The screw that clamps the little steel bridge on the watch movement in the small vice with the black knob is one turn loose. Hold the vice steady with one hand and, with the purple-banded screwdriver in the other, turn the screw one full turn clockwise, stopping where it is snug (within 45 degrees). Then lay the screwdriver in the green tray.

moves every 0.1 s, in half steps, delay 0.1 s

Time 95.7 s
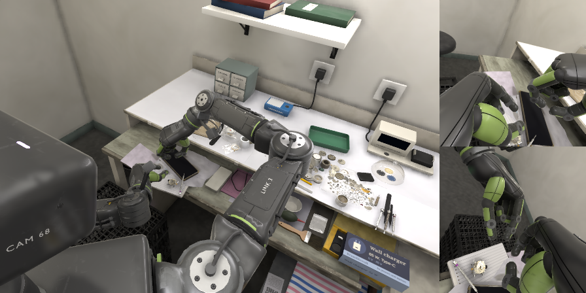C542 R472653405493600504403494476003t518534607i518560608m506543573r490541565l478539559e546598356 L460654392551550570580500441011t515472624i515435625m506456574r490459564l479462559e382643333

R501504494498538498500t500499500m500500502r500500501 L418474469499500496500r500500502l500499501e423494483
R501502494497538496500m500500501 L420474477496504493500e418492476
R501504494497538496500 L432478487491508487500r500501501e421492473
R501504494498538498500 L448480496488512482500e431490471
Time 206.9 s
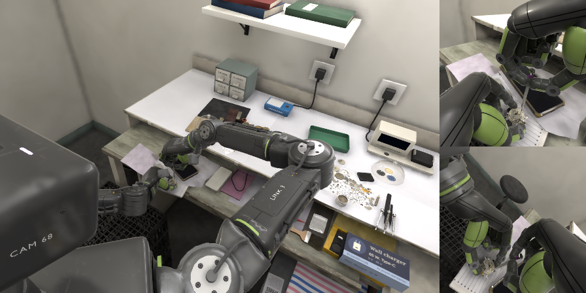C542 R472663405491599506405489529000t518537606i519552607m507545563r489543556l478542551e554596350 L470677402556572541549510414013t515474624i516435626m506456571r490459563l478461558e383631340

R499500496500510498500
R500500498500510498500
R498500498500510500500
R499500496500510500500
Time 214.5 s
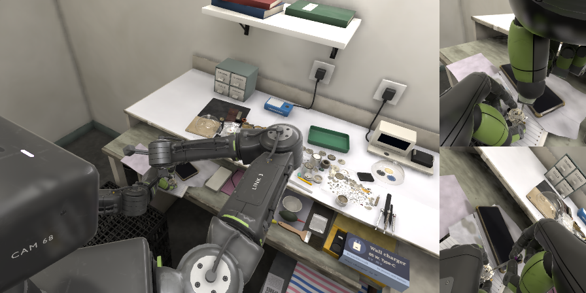C542 R473663404505599510514490598000t518537606i519552608m507545563r489543556l478542551e540595360 L470677402556572541549510414013t515474624i516435626m506456571r490459563l478461557e383631340

R500486498 Lt500501500i500499500l500500501
R500476498 Lt500503500i500497500l500500501
R500466498 Lt500505500i500495500
R504464499500496500500e507482493 Lt500508500i500492500m500500502r500500501l500500501
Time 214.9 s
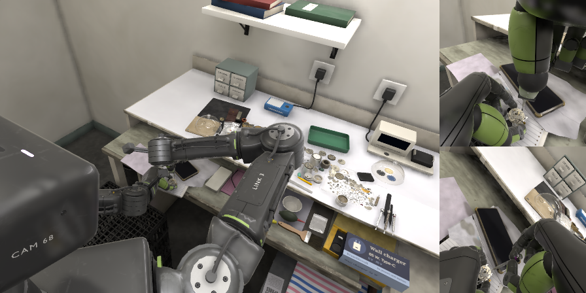C542 R473660404504599510514489598000t518537606i519552608m507545563r489543556l478542551e541594359 L470677402556572541549510414015t515475624i516433626m506456571r490459563l478461558e383631340

R509468502500494500500e514484489 Lr500500502l501500501
R516472507500490500500e523490483 L499488496t499505500i499497500m500500502l501500501
R522476510498484500500 L497478495t499500500m500500502
R529476513500480500500 L495468493t500498500r500501501l500500501
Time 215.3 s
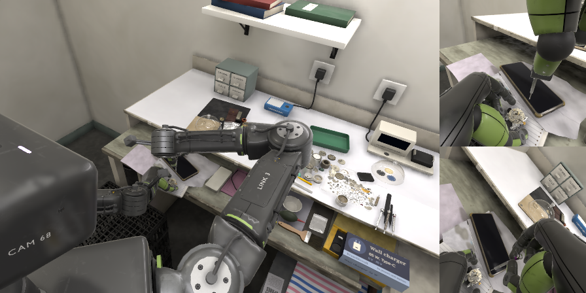C542 R476654405504599510510490599000t518537606i519552608m507545563r489543556l478542551e544591357 L470677402556572540549510414026t515483624i516426626m506456573r490459565l479461559e383630340

R536480517500476500500 L493466487500498500500t500494500i500505500
R538482519500474500500 L487470478498492500500
R541482520500474500500 L480478469494484499500t500496500
R540484518500474500500 L472490463491476496500i500504499m500500499l500500499e494500499
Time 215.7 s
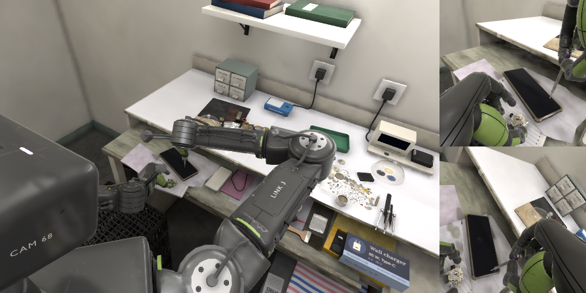C542 R483650409503599510493490599000t518537606i519552608m507545563r489543556l478542551e554592349 L468670400555572542552510415020t515478624i515429626m506456574r490460566l479461560e381628340

R536486517500474500500 L467498458489472494500i500501499m500500501l501500500
R522490510 L464506454487468496500t500499500i500503500m500500499r500500499l500500499
L462510454487466496500i500502500m500500498r500499498l500500499
R498496498500498500500 L465516456485468497500t500499500m500500497l500500498
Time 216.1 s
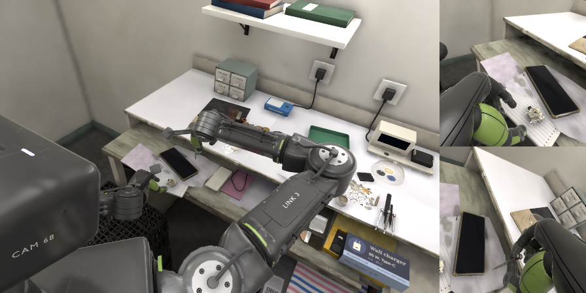C542 R491647413501599510477490597000t518537606i519552608m507545563r489543556l478542551e561594343 L460670390547575547570501429017t515476624i515432625m506457573r490460565l479461559e380631339

L468522464482470500500t500497500m500500502r500500501l500500501e511518496
L478534474476478503500i500502500m500500501r500500501l500500501
L485544485473486507500i499500500m500500502r500500502
L491554494467492511500t500498500i500502500m500499500r499500500
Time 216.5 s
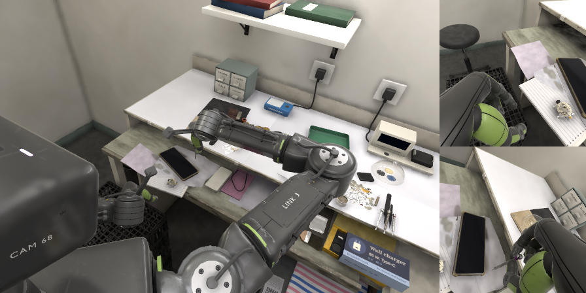C542 R491647413501599510476490597000t518537606i519552608m507545563r489543556l478542551e561594343 L454675384539581545582492443014t515474624i515434625m506457573r490460565l478461559e382634338

L494562501466496513500t500501500i500499500m500500501r500500501
L496564503466500513500t499500500e531508500
L499562504466500513500i500499500e535504501
L501558506467500511500t500499500e541506500
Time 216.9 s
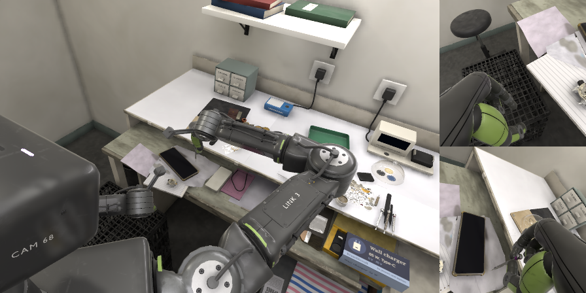C542 R491647413501599510476490597000t518537606i519552608m507545563r489543556l478542551e561594343 L452691383528594522585486449013t515473624i515433625m506457574r490459566l478461559e389638337

L504552507473500509500
L506540511483500505500
L511528512491500504500
L507514507
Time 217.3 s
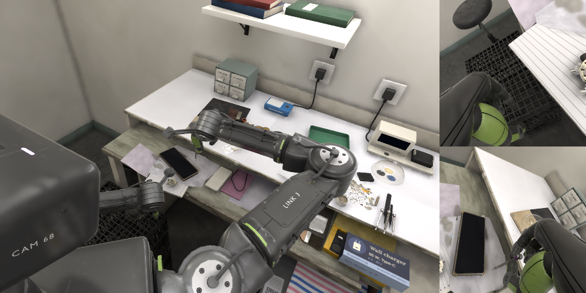C542 R491647413501599510476490597000t518537606i519552608m507545563r489543556l478542551e561594343 L453701384523597506586483452012t515473624i515433625m506457574r490459566l478461559e396639337

hold
hold
hold
R498498498502484500500 L498500498502500500500
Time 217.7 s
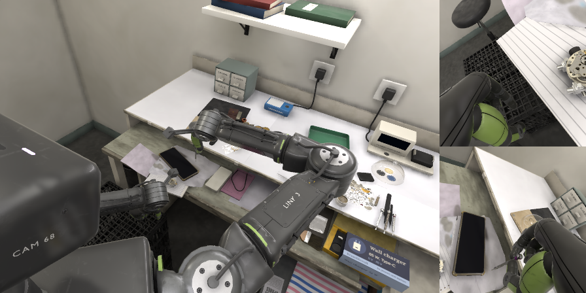C542 R491647413501599510476490597000t518537606i519552608m507545563r489543556l478542551e561594343 L454703385522598504586483452012t515473624i515433625m506457574r490459566l478461559e398640337

R498498498500468500500e513500485 L500502498504500501500
R500498498500464502500 L500502498506500501500
R498496498500462502500 L499502496506500501500
R497496496500462500500 L497504496504500501500
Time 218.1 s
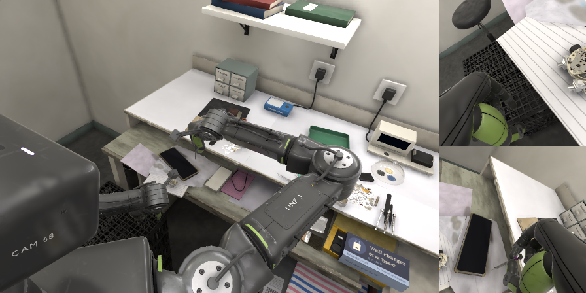C542 R490647413498599511456490589000t518537606i519552608m507545563r489543556l478542551e563594340 L454704385521597507586485452012t515473624i515433625m506457574r490459566l478461559e398640336

R496496499500462500500 L500502498504500501500
R496498499500462500500 L500502498506500501500e505516493
R497498496500462500500 L499502496506500501500e504520491
R497498496500460502500 L497504496506500501500
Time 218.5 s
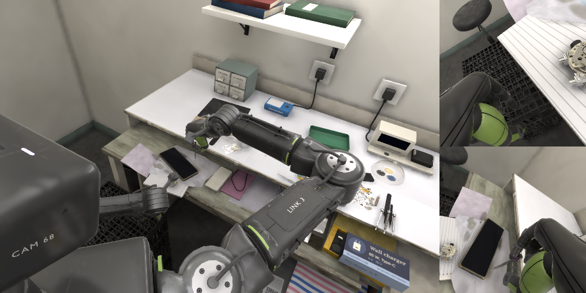C542 R490647413496599510433490573000t518537606i519552608m507545563r489543556l478542551e564596340 L454705385520597511586487451012t515473624i515433625m506457574r490459566l478461559e398643335

R495500497500460502500 L500502498506500501500
R493504495500462500500
R491506494500462500500
R486508493502462500500e485502517
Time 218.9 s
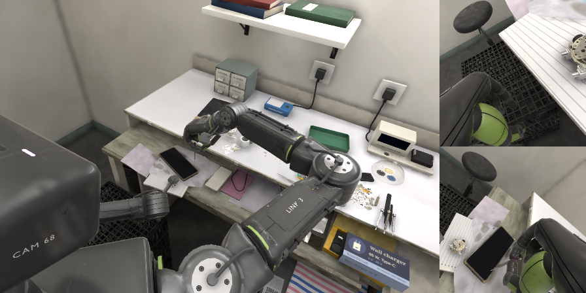C542 R489648413493599508417490554000t518537606i519552608m507545563r489543556l478542551e563597341 L454705385520597514586490451012t515473624i515433625m506457574r490459566l478461559e398644335

R484508491502462500500
R480508490500460500500
R479510488500462500500
R475512487500462502500
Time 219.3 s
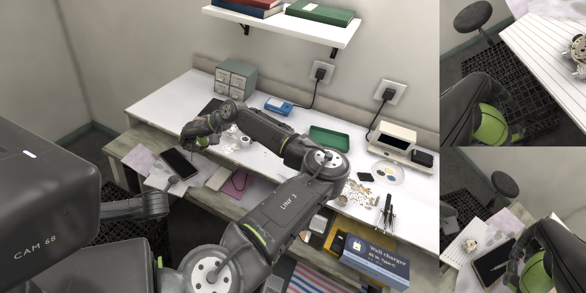C542 R486651412492599506405490528000t518537606i519552608m507545563r489543556l478542551e559598345 L454705385520597514586489451012t515473624i515433625m506457574r490459566l478461559e398644335

R475512487500462502500
R475512485500462500500
R473510485502462500500
R473510485502462500500
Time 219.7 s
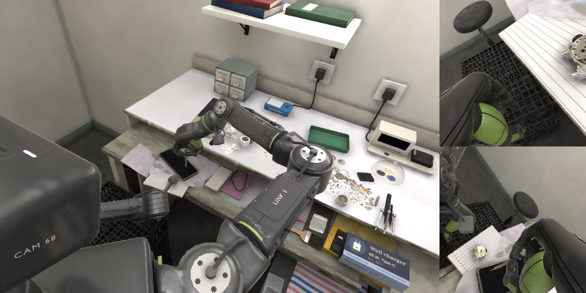C542 R481654409490599503401490500000t518537606i519552608m507545563r489543556l478542551e554601351 L454706385520597514586489451012t515473624i515433625m506457574r490459566l478461559e398644335

R475510487500462500500
R475510487500462500500e462504526
R477510486500464500500
R482506489500462500500
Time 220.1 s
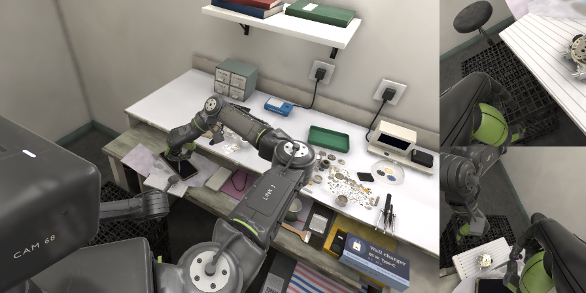C542 R475657406489599501405490469000t518537606i519552608m507545563r489543556l478542551e544603358 L454705385520597514586489451012t515473624i515433625m506457574r490459566l478461559e398644335

R484504491500464500500
R488502492500478500500
R493502493
R497506495
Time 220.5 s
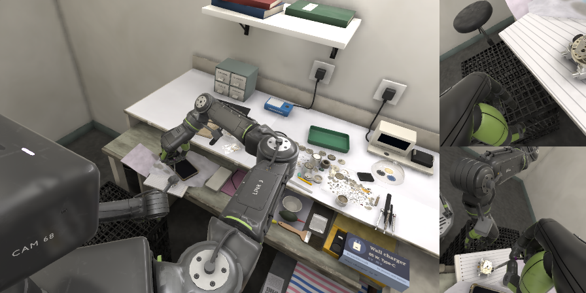C542 R472658405489599498414490450000t518537606i519552608m507545563r489543556l478542551e539605361 L454706385520597514586489451012t515473624i515433625m506457574r490459566l478461559e398644335

R497512496
hold
hold
R500498498
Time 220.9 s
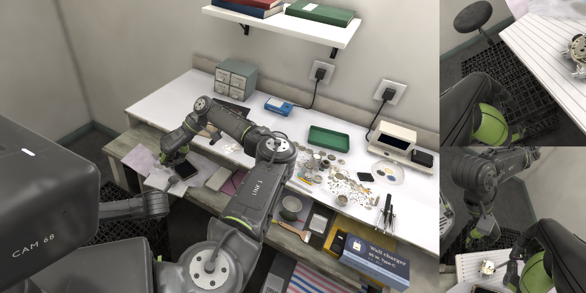C542 R472660405489599498414490450000t518537606i519552608m507545563r489543556l478542551e539606361 L454706385520597514586489451012t515473624i515433625m506457574r490459566l478461559e398644335

hold
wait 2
R497500496500504500500
R497504496500508500500
R498504498502510498500
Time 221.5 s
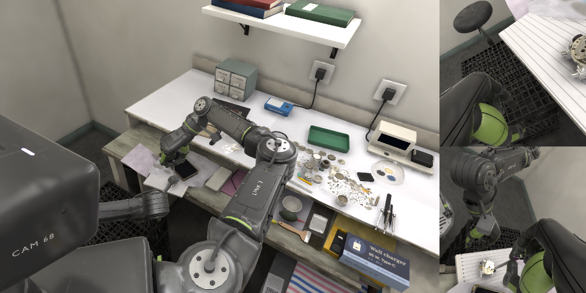C542 R472661405489599498413489452000t518537606i519552608m507545563r489543556l478542551e539606361 L454706385520597514586489451012t515473624i515433625m506457574r490459566l478461559e398644335

R498504498502510498500
R497502496500508500500
R499502496500506500500
R500500498500506500500
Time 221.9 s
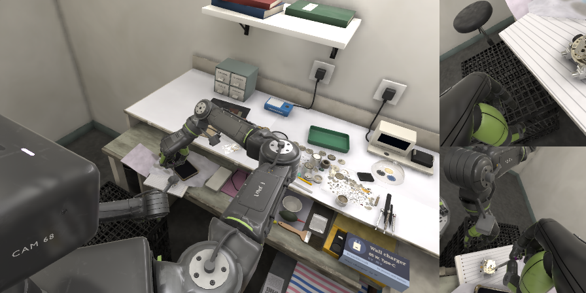C542 R472662405490599499410490458000t518537606i519552608m507545563r489543556l478542551e541606360 L454706385520597514586489451012t515473624i515433625m506457574r490459566l478461559e398644335

R500500498
hold
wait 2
R498498498500498500500
R497498496500494500500
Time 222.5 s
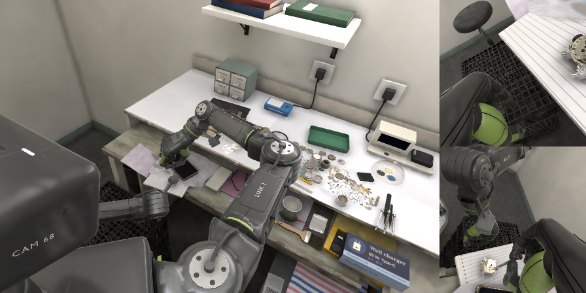C542 R472663405490599499409490460000t518537606i519552608m507545563r489543556l478542551e542606360 L454706385520597514586489451012t515473624i515433625m506457574r490459566l478461559e398644335

R497500496500494500500
R498500498500496500500e496496501
hold
hold
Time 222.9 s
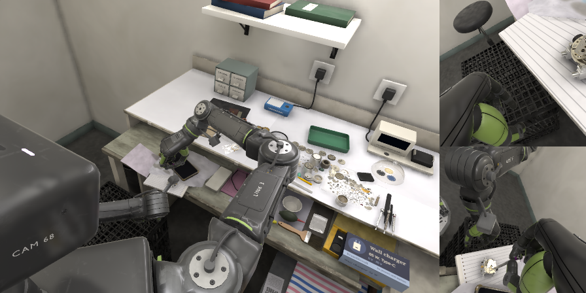C542 R472663405490599499411490456000t518537606i519552608m507545563r489543556l478542551e540606360 L454706385520597514586489451012t515473624i515433625m506457574r490459566l478461559e398644335

hold
hold
R499498496
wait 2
Rt501504499i501495497
hold
R500500498
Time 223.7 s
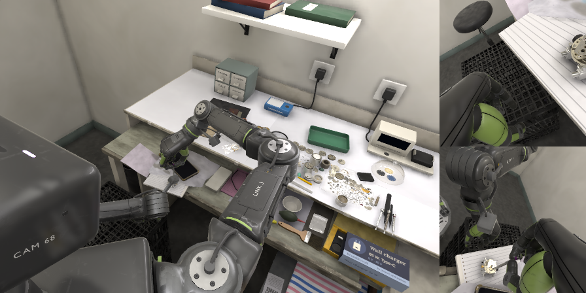C542 R472663405490599499411490456000t518537606i519552608m507545563r489543556l478542551e540606360 L454706385520597514586489451012t515473624i515433625m506457574r490459566l478461559e398644335

hold
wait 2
R498498498
hold
hold
